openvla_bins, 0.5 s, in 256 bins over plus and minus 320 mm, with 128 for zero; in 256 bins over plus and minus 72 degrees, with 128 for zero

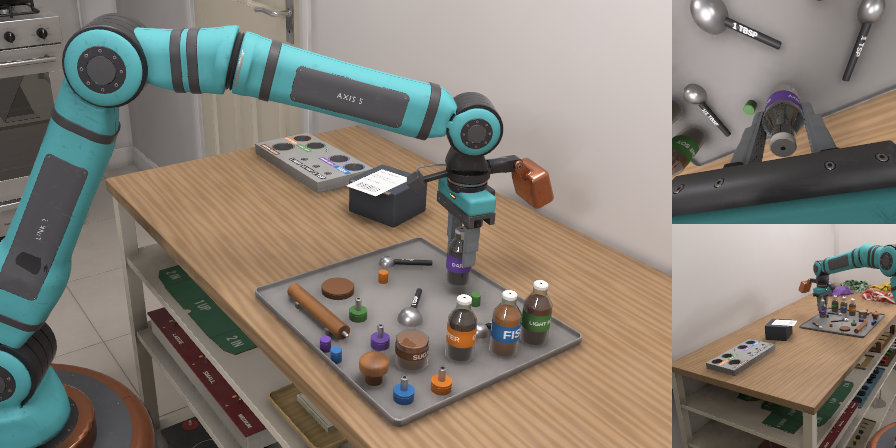R 209 47 1281, 0 90 44, -34 -41 84, 41. Base. Camera 680, 0 -90 -44

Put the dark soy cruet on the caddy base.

113 91 156 128 129 129 69 128 128 128
